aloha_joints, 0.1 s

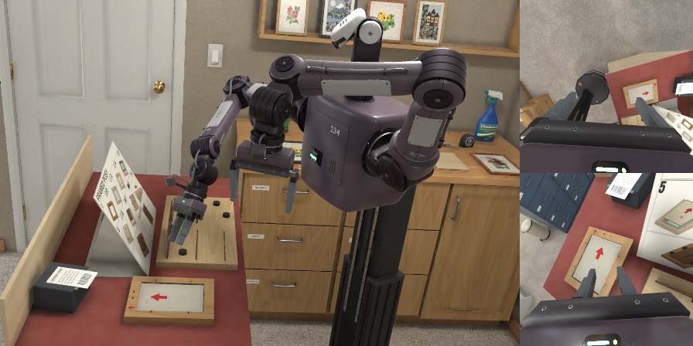R joints 39 81 -70 124 -28 -21 110, 446 -226 148, 51 32 -80, 12 -94 -31, 38. L joints 160 30 -136 111 -70 52 -160, 424 181 469, 0 0 -100, 70 -71 0, 110. Torso joints 874. Base. Camera 985 1108 1020, -47 -78 -41, -88 47 9
[2.798, 0.530, -2.372, 1.941, -1.219, 0.910, -2.786, 1.00, 0.684, 1.411, -1.228, 2.168, -0.481, -0.366, 1.925, 0.35, 0.874, 0.000, 0.000, 0.000]

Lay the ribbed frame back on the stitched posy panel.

[2.798, 0.529, -2.372, 1.940, -1.219, 0.910, -2.787, 1.00, 0.691, 1.571, -1.208, 2.165, -0.475, -0.126, 1.711, 0.35, 0.873, 0.000, 0.000, 0.000]
